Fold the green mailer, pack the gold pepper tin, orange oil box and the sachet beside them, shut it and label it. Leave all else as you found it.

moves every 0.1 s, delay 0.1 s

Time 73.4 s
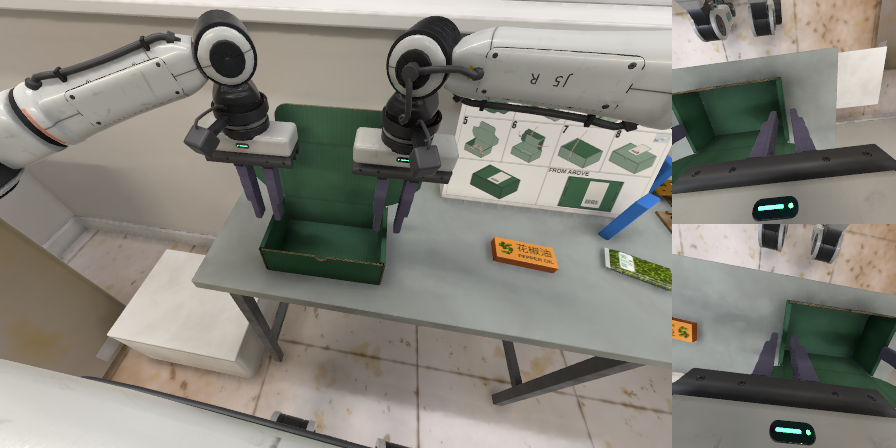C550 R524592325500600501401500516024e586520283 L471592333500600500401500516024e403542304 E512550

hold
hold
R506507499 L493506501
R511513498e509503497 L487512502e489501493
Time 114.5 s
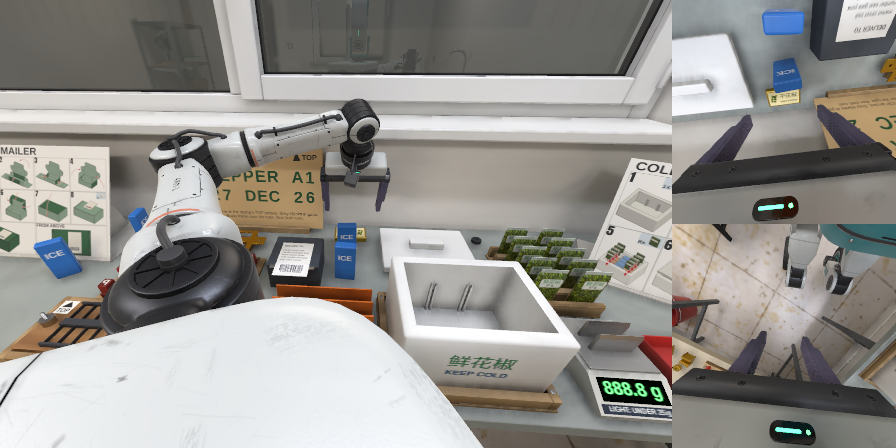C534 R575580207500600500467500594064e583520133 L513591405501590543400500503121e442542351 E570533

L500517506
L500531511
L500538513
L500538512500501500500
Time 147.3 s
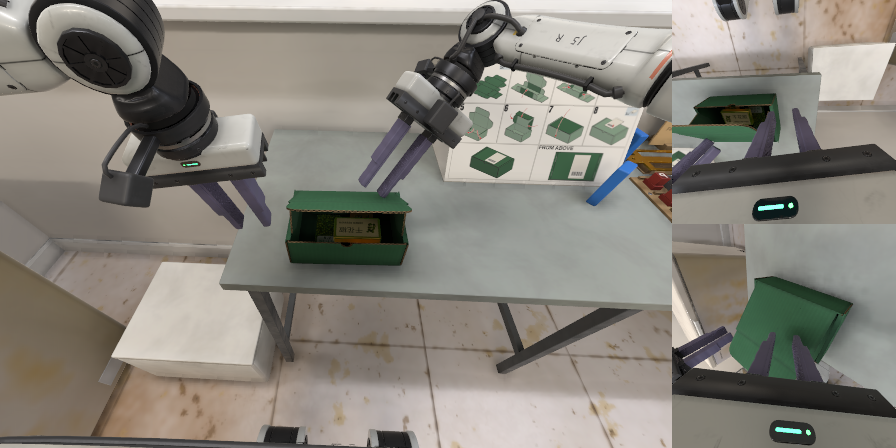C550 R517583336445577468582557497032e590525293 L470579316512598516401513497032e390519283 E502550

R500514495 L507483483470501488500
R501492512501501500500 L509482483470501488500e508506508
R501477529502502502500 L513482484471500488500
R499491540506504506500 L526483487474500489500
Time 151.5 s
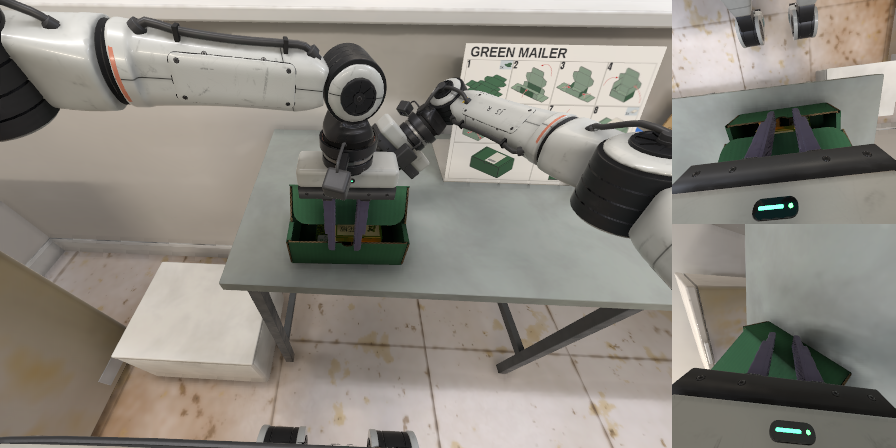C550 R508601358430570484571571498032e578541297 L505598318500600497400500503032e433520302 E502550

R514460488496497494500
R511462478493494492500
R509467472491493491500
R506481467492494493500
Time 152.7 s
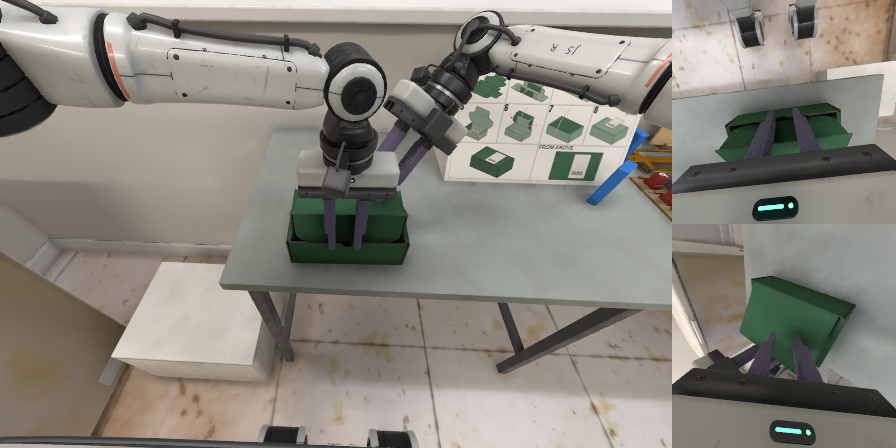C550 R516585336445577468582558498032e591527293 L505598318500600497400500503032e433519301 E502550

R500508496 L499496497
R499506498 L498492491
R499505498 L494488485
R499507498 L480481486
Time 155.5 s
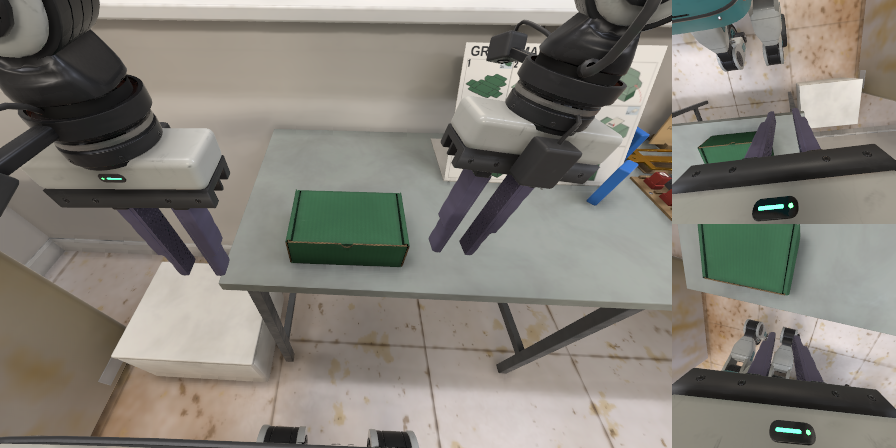C550 R540573297489599495599511499032e614500266 L461573292500600500400500502032e387509275 E502550

R508500490501500495500
R502501499
hold
hold
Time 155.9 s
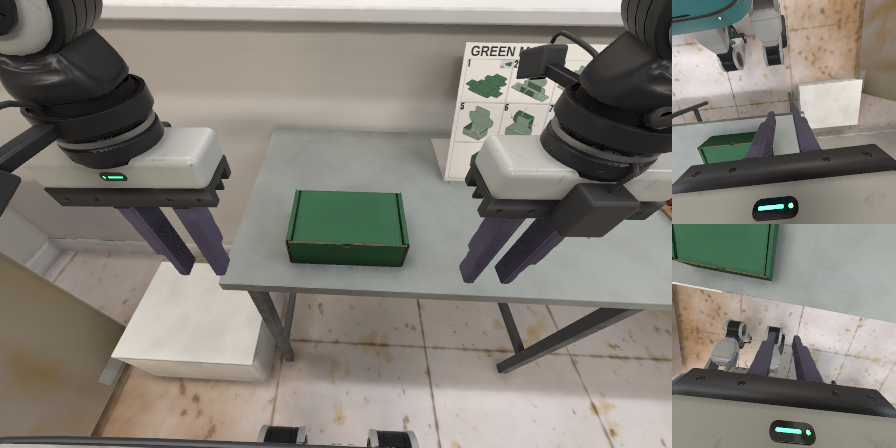C550 R546573289500600500600500498032e616497262 L461573292500600500400500502032e388509275 E502550

B500500497
B499500491
B498500484
R500500500 B497500477
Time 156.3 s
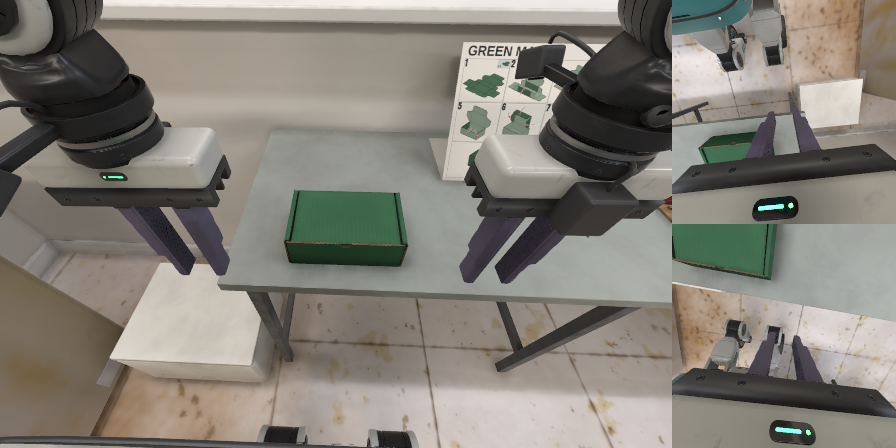C550 R546573289500600500600500498032e616497262 L461573292500600500400500502032e388509275 E502550

B497500470
R500500500500501500500 B496500463
L501500500 B495500457
R501500499 B495500452
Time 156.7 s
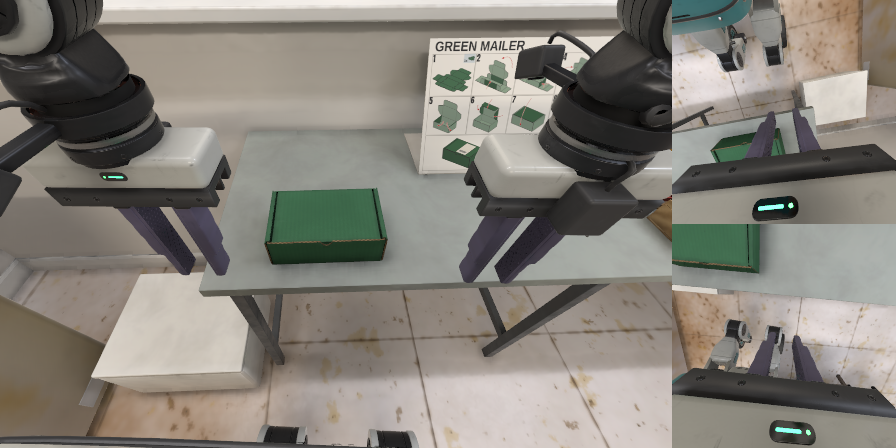C550 R546573289500600500600500497032e616497262 L461573292500600500400500502032e388509275 E502550

B494501446
B494501441
L500500500 B493500437
L500500500500501500500 B493500432
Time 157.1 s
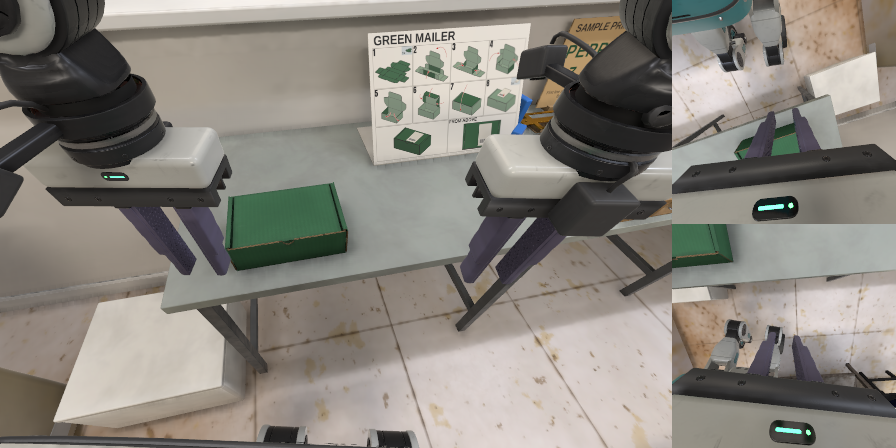C550 R546573289500600500600500497032e617497258 L461573292500600500400500502032e390509278 E502550

B492500428
R500500500 L500500500 B492501425
B491501423
B491501421
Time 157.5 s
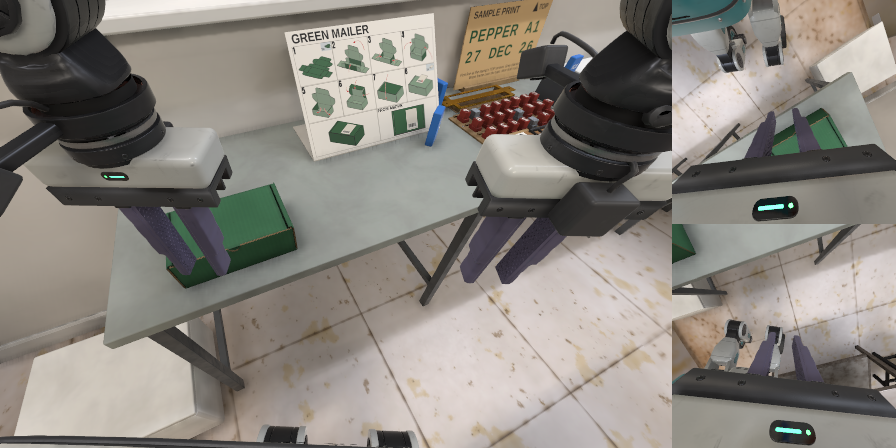C550 R546573289500600500600500497032e616497262 L461573292500600500400500503032e388509276 E502550

B491500419
B491500418
B491501418
B491501419
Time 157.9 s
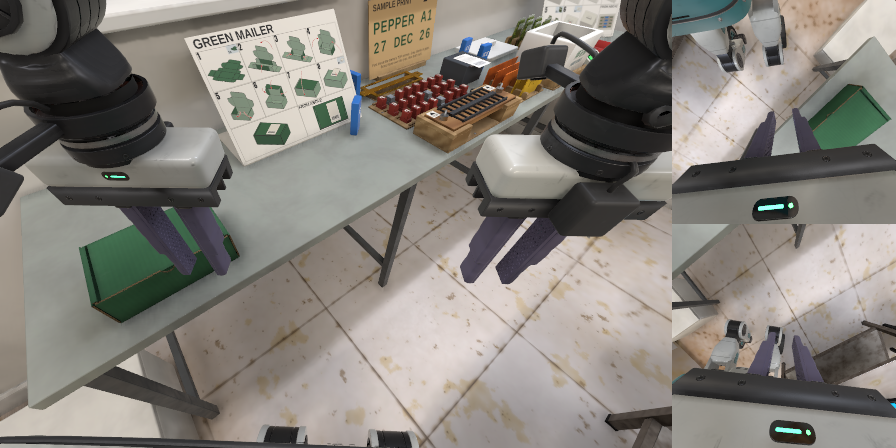C550 R546573289500600500600500497032e617497257 L461573292500600500400500503032e390509279 E502550

L500500500 B492501419
B492501420
B492501423
B492500426
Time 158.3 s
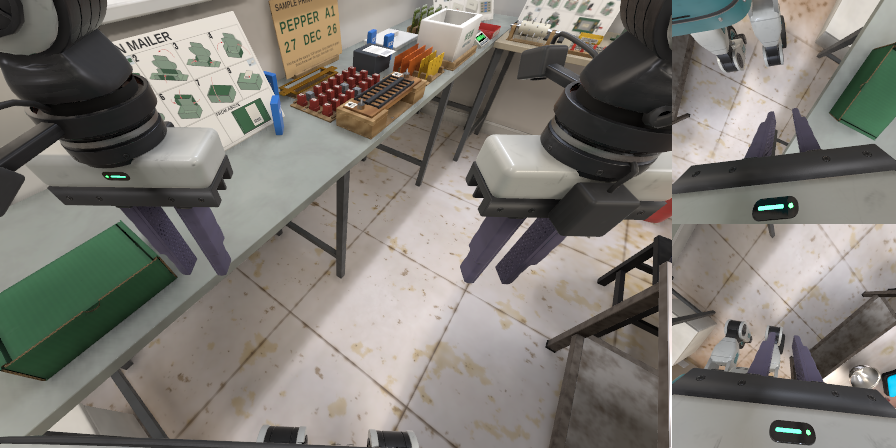C550 R546573289500600500600500497032e616497262 L461573292500600500400500503032e388509276 E502550

B492500429
B492500432
B493501436
B494501441
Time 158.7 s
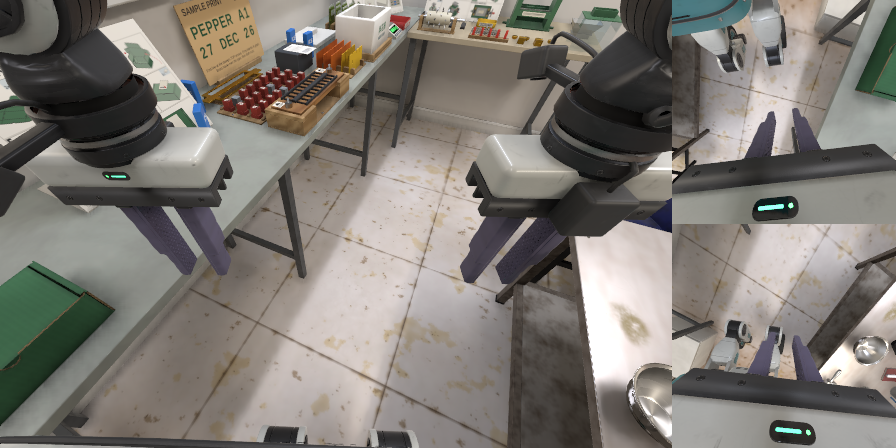C550 R546573289500600500600500497032e616497262 L461573292500600500400500503032e388509276 E502550

B494500447
B495500453
B495500458
L499500500 B496500464
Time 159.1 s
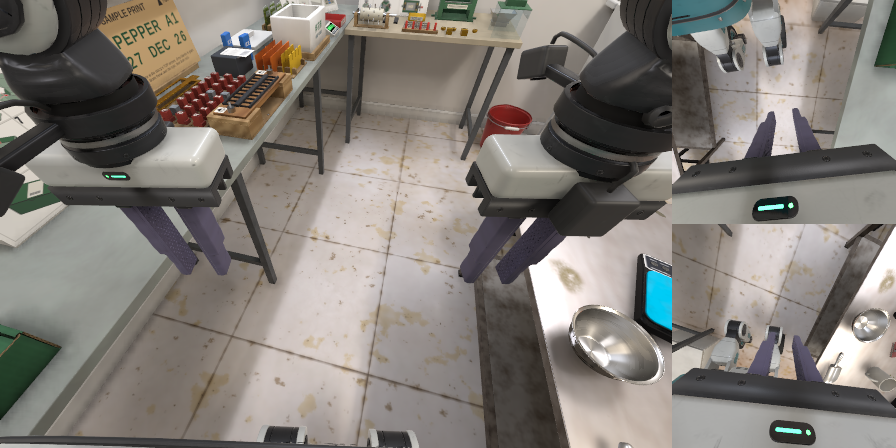C550 R546573289500600500600500497032e616497262 L461573292500600500400500503032e388509276 E502550

B497500470
B498500477
R499500501 B498500484
L499500500500499500500 B499500491
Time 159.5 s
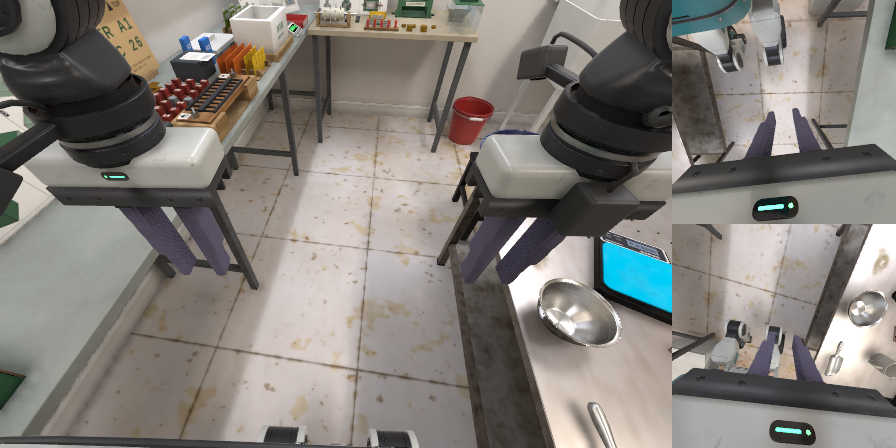C550 R546573289500600500600500497032e616497262 L461573292500600500400500503032e388509276 E502550

R499500500 B501500497
B505500500
B511500501
B519500501
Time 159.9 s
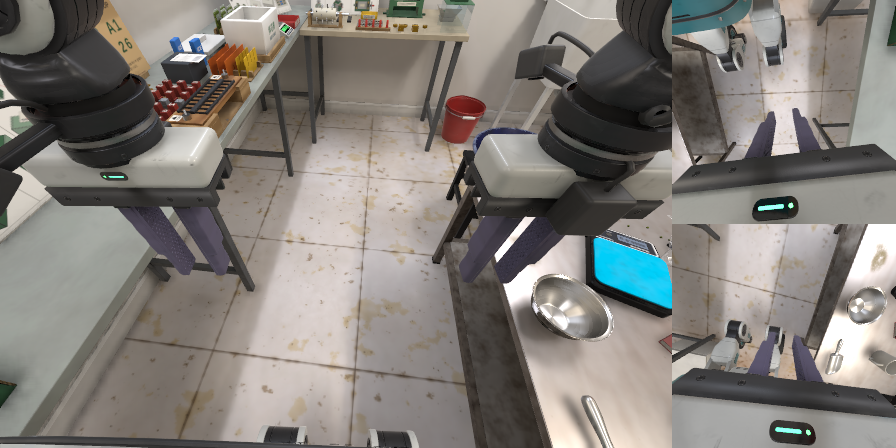C550 R546573289500600500600500497032e615497263 L461573292500600500400500502032e388509277 E502550

B526500500
B533500500
B538500500
B544500501
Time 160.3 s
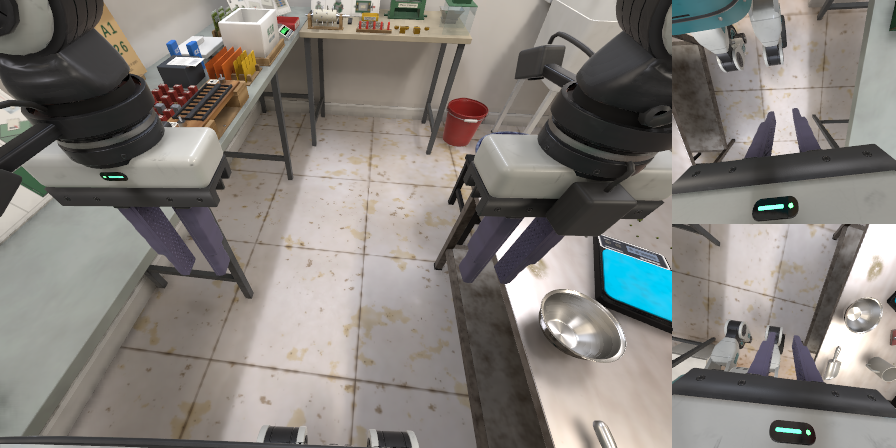C550 R546573289500600500600500497032e615497262 L461573292500600500400500502032e388509276 E502550

B549500501
B554500501
B558500501
B562500501
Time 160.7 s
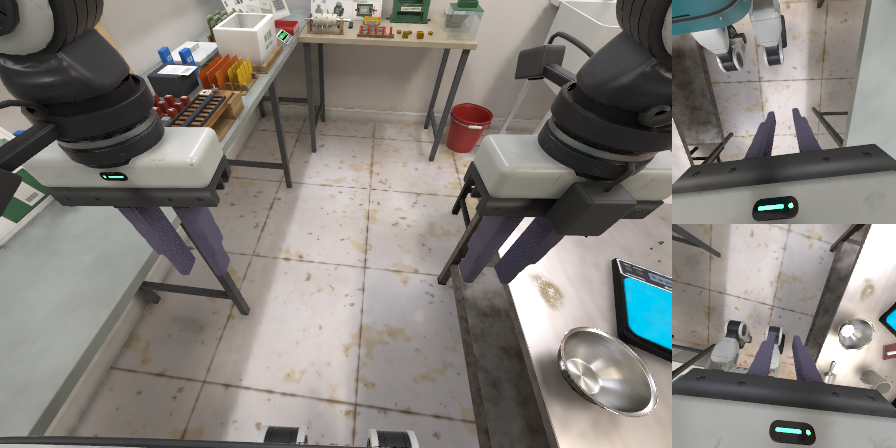C550 R546573289500600500600500497032e615497266 L461573292500600500400500502032e388509279 E502550

B565500501
B567500501
B569500501
B570500500
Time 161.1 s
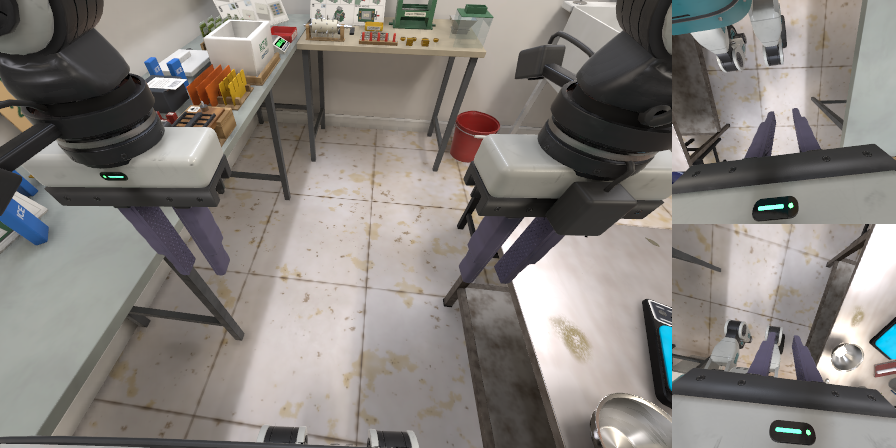C550 R546573289500600500600500497032e615497262 L461573292500600500400500502032e388509276 E502550

B570500500
B570500501
B569500502
B567500501
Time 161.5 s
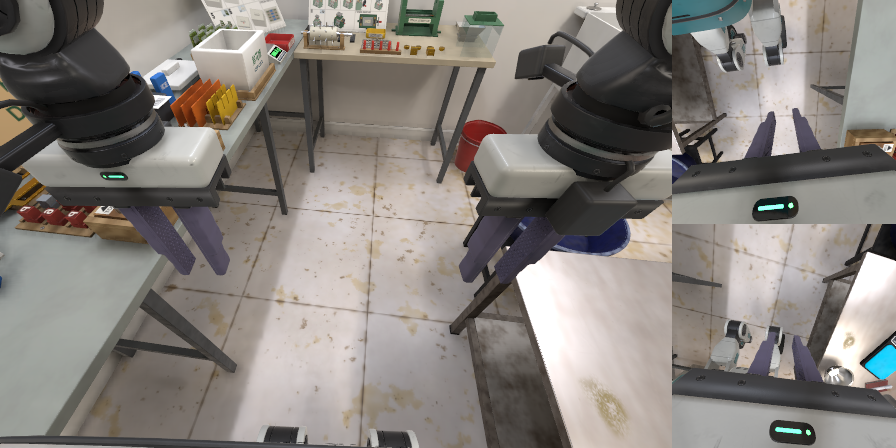C550 R546573289500600500600500497032e615497262 L461573292500600500400500502032e388509276 E502550

B565500501
L500500499 B562500501
B559500501
B554500500
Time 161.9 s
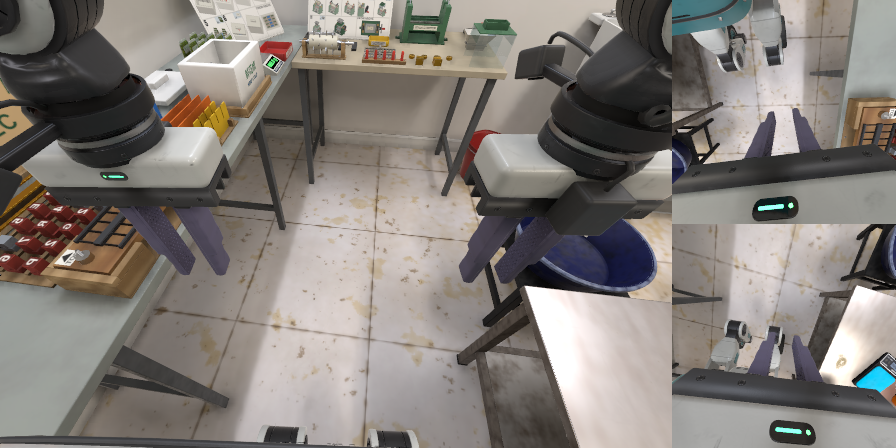C550 R546573289500600500600500497032e615497262 L461573292500600500400500502032e388509276 E502550

B549500500
B544500501
B539500501
B533500500
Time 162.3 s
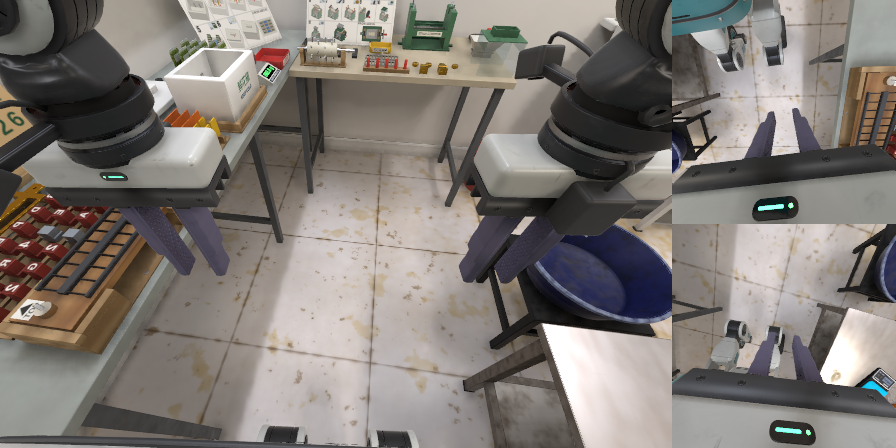C550 R546573289500600500600500497032e615497262 L461573292500600500400500502032e388509276 E502550

B527500500
B520500501
B513500501
hold
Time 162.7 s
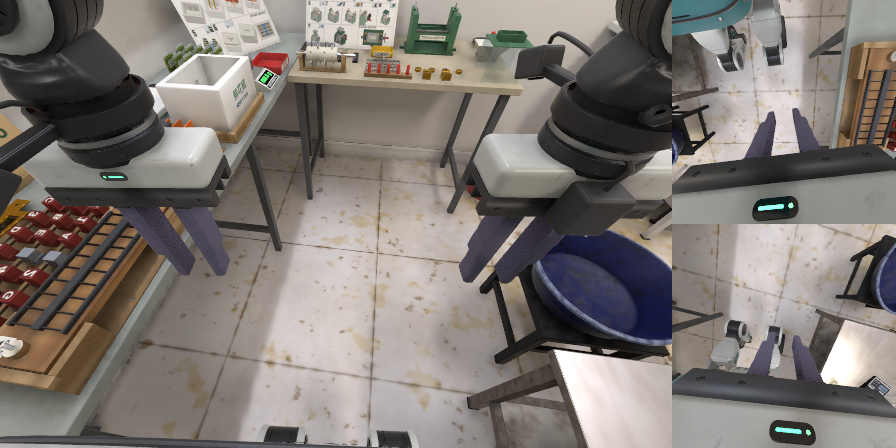C550 R546573289500600500600500497032e615497262 L461573292500600500400500502032e388509275 E502550

hold
hold
hold
hold
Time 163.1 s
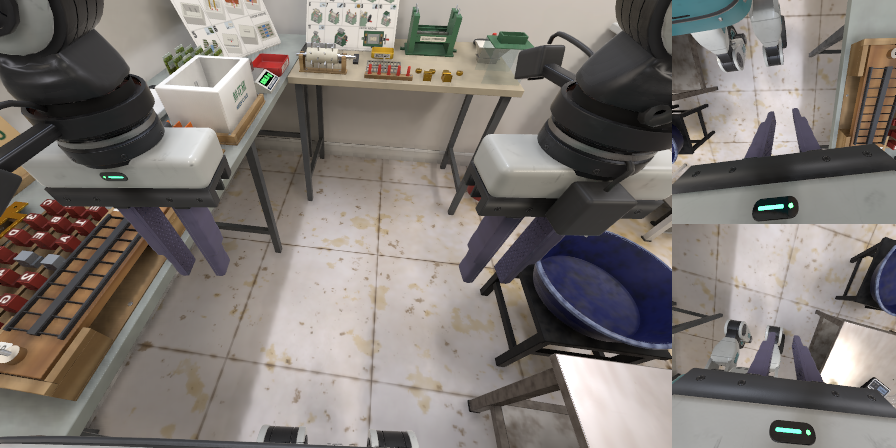C550 R546573289500600500600500497032e615497262 L461573292500600500400500502032e388509276 E502550

E504498
E523488
E554472
E587455
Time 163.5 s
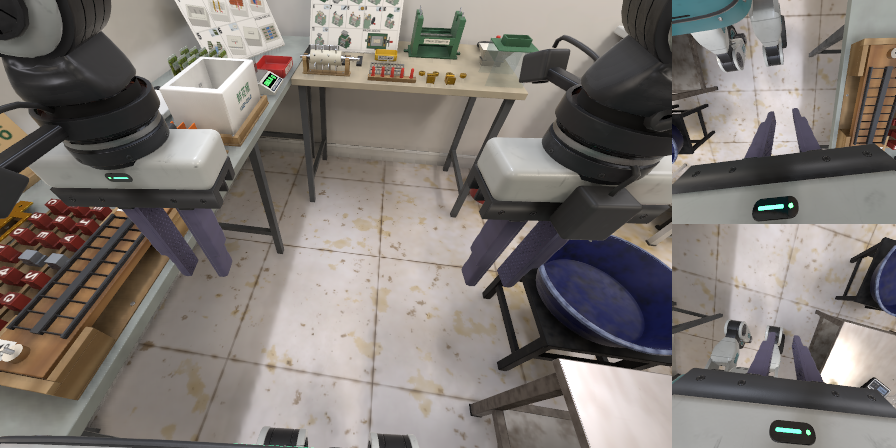C549 R548574288500600500600500494032e616497259 L463574293500600500400500505032e389509279 E503549

E610442
E617439
E606445
E577460
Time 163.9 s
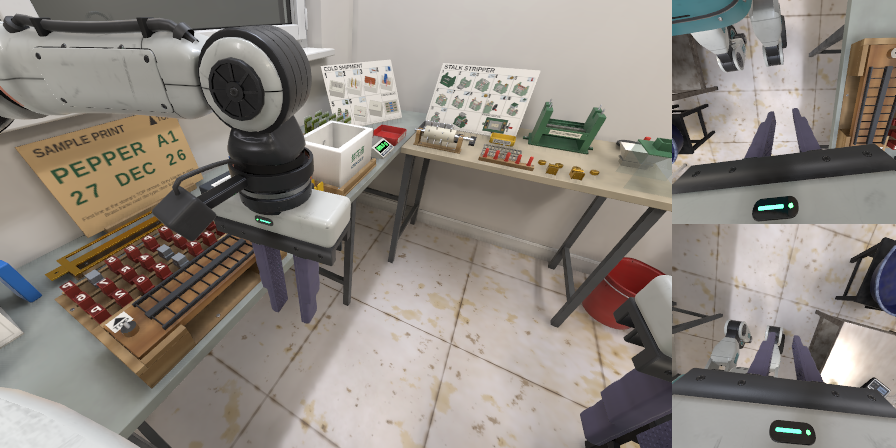C535 R570579257500600500586500448032e617503199 L497579301500600500414500551032e425515323 E531535

hold
hold
hold
hold
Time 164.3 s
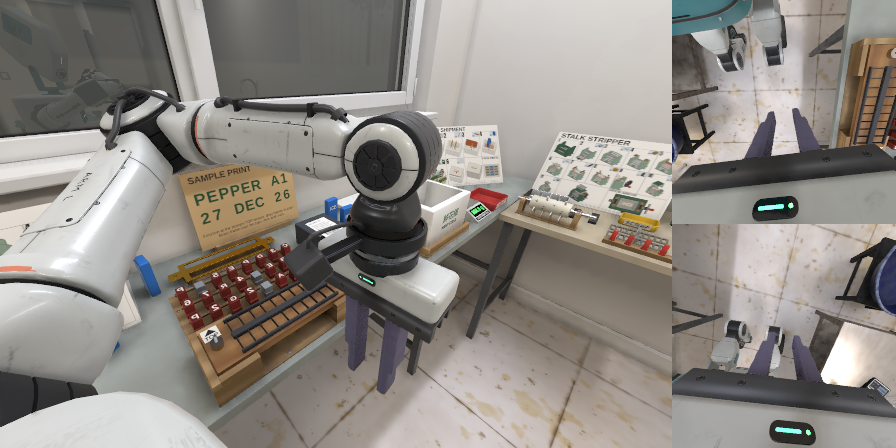C529 R575582242500600500574500432032e609506176 L512582300500600500426500567032e446517335 E543529

hold
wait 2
L496503524505502500508
L492507549511504501500
L490509557513505501500
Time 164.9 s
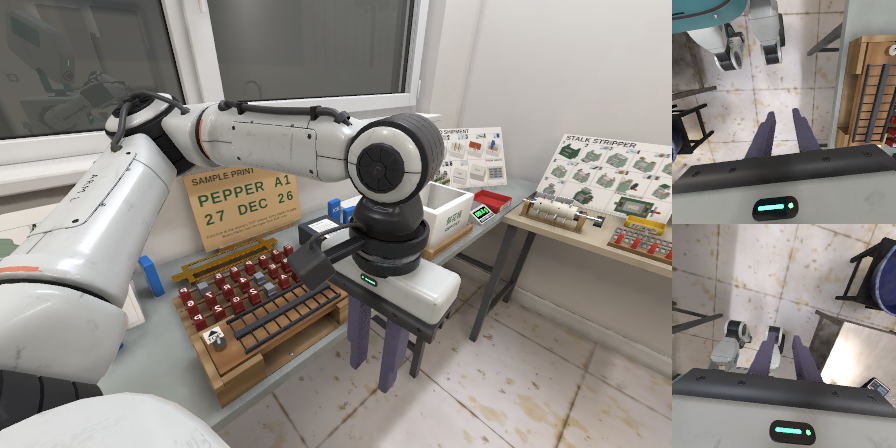C529 R575582241500600500573500432032e609506175 L512582304500600503427498569032e445518336 E543528

L491508557513505501500
L491507557513504501500e481509499
L491507557513504501500e482507498
L491506557514505501500
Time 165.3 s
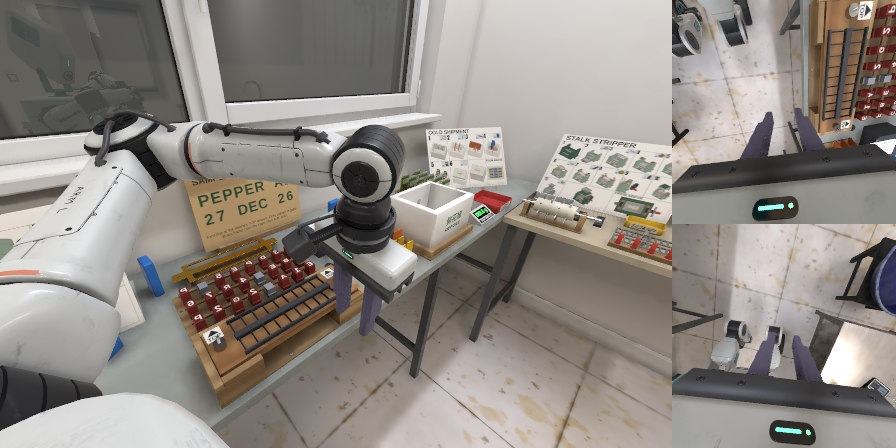C529 R575582241500600500573500432032e609506175 L508586332499597524433482572040e435524336 E543528

L491506557514505500500
L491506558514505500500
L491505558514505501500
L491503557515505501500
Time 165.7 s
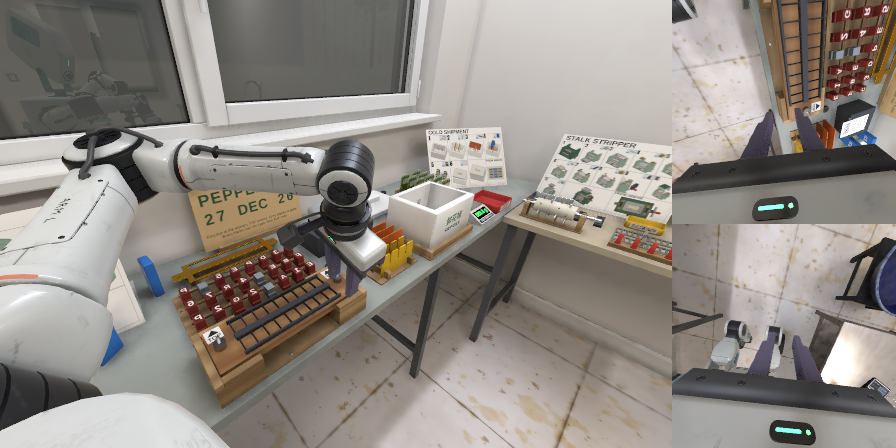C529 R575582241500600500573500432032e609506175 L504589354501592540438469572040e429528335 E543528

L490502557515505501500e486507496
L490501558515505500500
L490500558515505500500
L490500558515505501500
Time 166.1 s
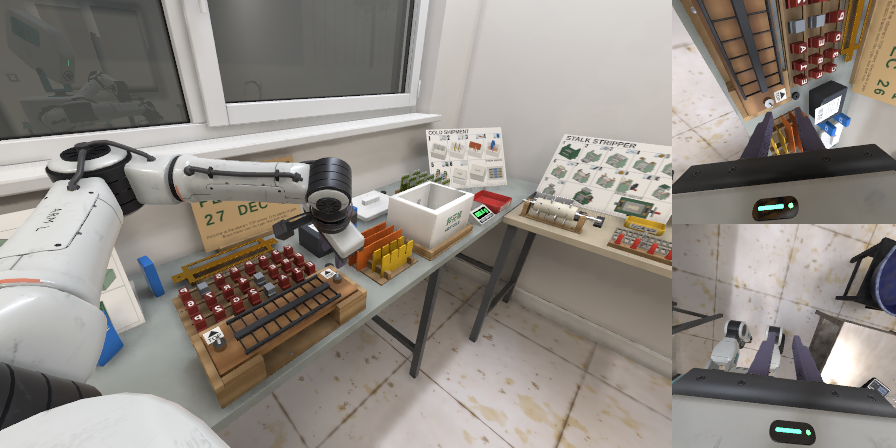C529 R575582241500600500573500432032e609506175 L500590379503581558444453568040e423532333 E543528

L491502557515505501500
L493512552512505500500
L495521544509504500500
L498516526
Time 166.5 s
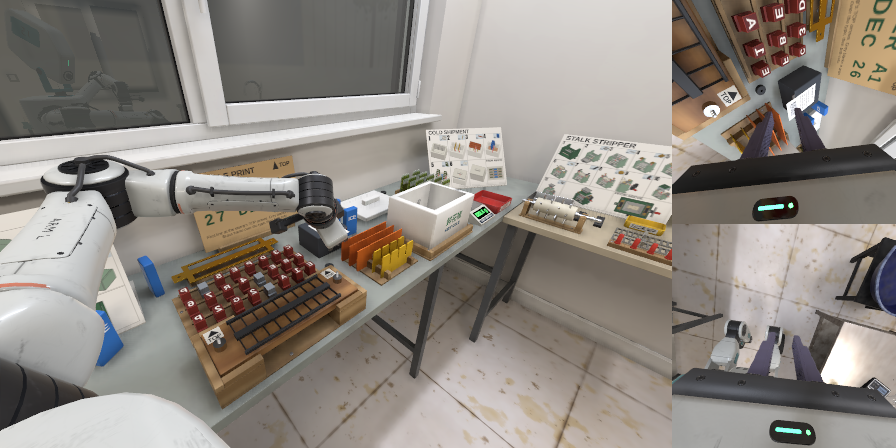C529 R575582241500600500573500432032e609506175 L497592403507569572449440562040e421537333 E543528

hold
hold
L500500500
L500501503e501496500
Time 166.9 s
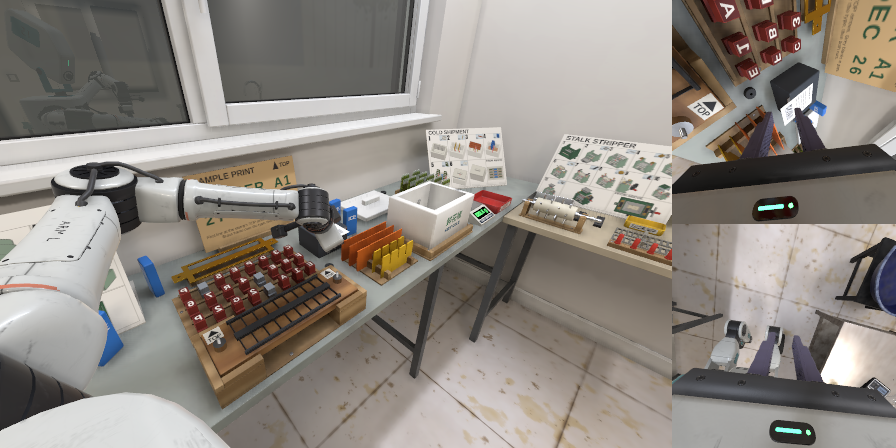C529 R575582241500600500573500432032e609506175 L496596410508565575450437560040e421538333 E543528

L503507514
L507512524
L506515525500499500500
L504513521
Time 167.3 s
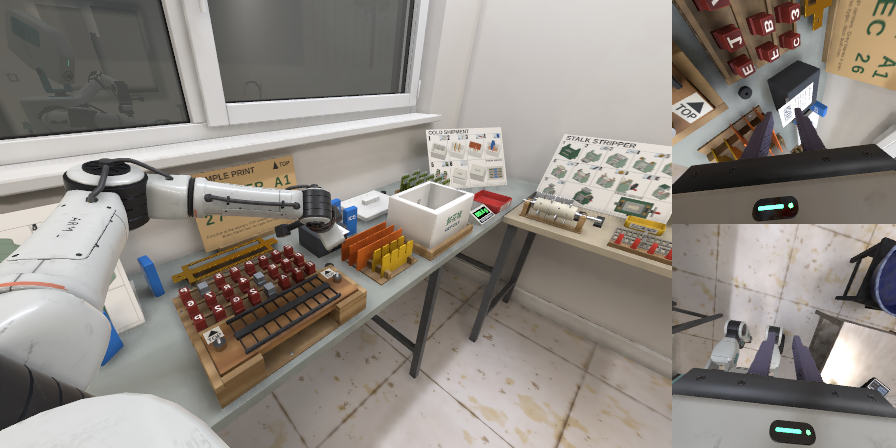C529 R575582241500600500573500432032e609506175 L498599416508566575450437560040e425537335 E543528

L503513517
L502512515501500500500
L499503511505500504500
L497494506508501507500
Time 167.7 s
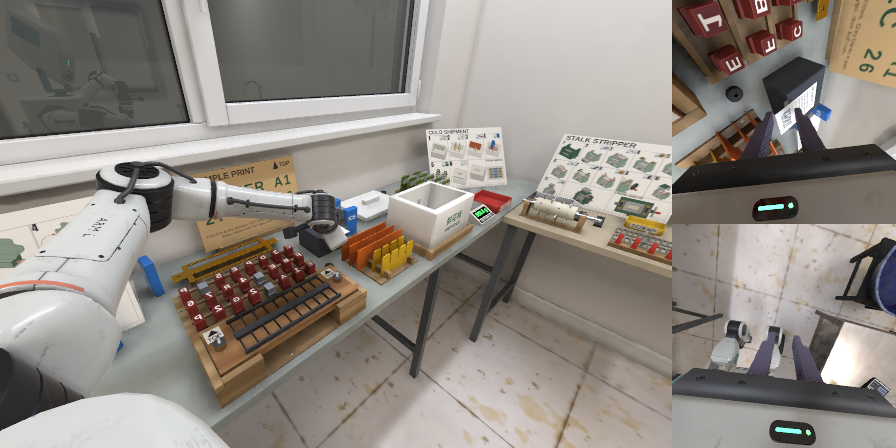C529 R575582241500600500573500432032e609506175 L499605424507565575450437559040e432539337 E543528

L498494502506501505500
hold
hold
L500497500500499500460
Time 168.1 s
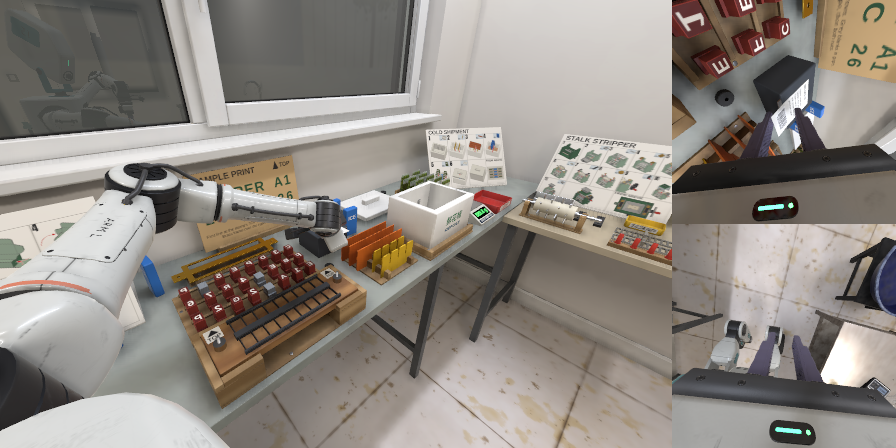C529 R575582241500600500573500432032e609506175 L498603425504559580455429554040e433539338 E543528

L500495499
L500496499
L500498500
L499494502
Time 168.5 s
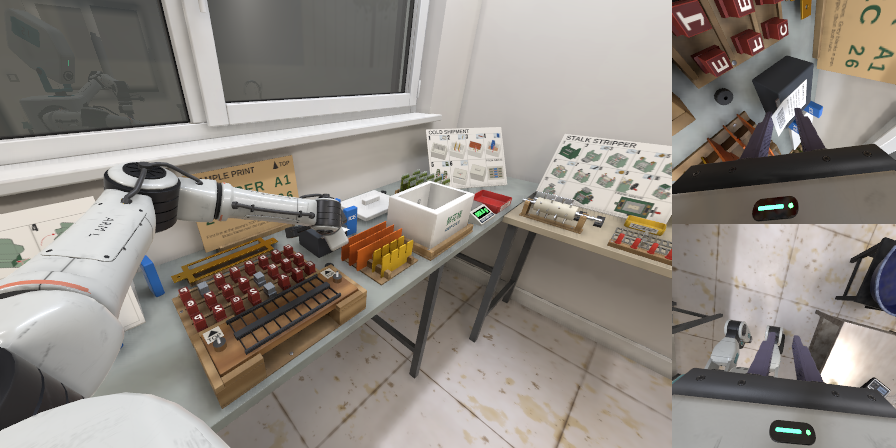C529 R575582241500600500573500432032e609506175 L498602425503559580454429554040e433539338 E543528

L498488503
L497482504
L496479505e494491497
L495475506e494491497
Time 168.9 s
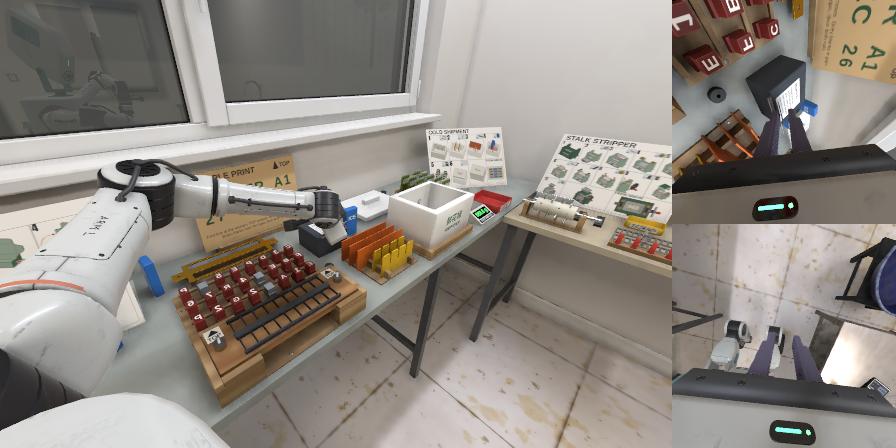C529 R575582241500600500573500432032e609506175 L497597426503559580454429554008e432538337 E543528

L494470508501500500500e494491497
L499467503e495491497
L504461496e497489497
L509461487501503500500e494489496
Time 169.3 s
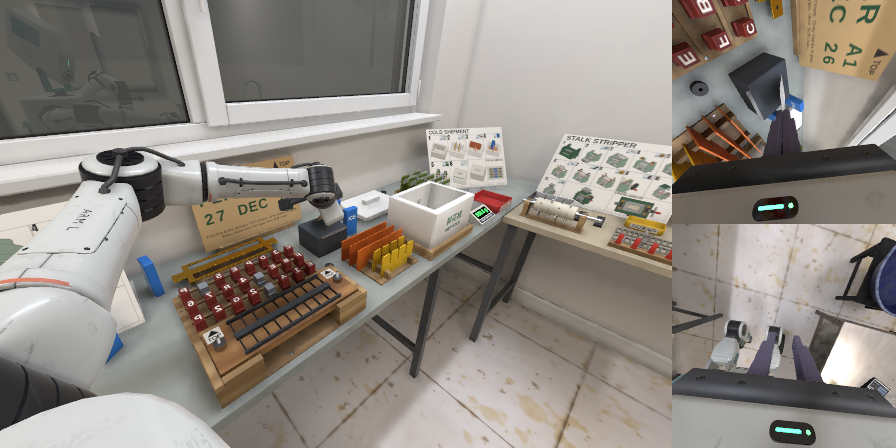C529 R575582241500600500573500432032e609506175 L496584428504559580455429554000e429534336 E543528

L513465480501507500500
L517478469501512500500
L523492459502515500500
L524499456502516500500
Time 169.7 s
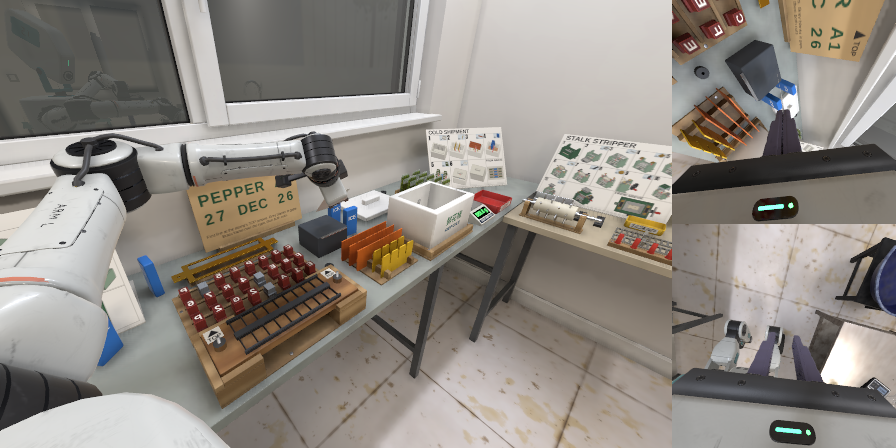C529 R575582241500600500573500432032e609506175 L501570419512558580461429558000e424531334 E543528

L525500455502517500500
L526500455502517500500
L526501455501516500500e489503495
L525501454501516499500e491502495
